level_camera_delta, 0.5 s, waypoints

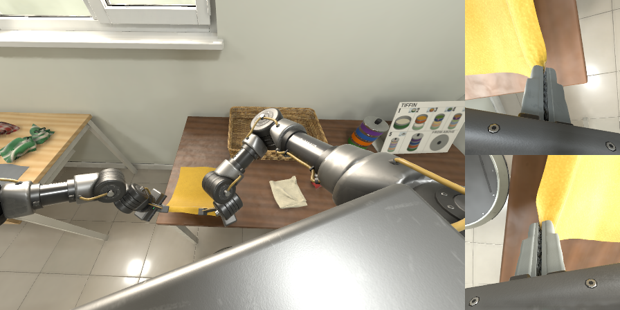R -37 707 209, -11 98 16, -39 -19 90, 2. L -301 707 226, 13 98 15, -49 19 -85, 2. Base. Camera 786, 0 81 59, 100 0 0

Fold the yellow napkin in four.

R501476499508521508502 L500475498507479489502 B500500500
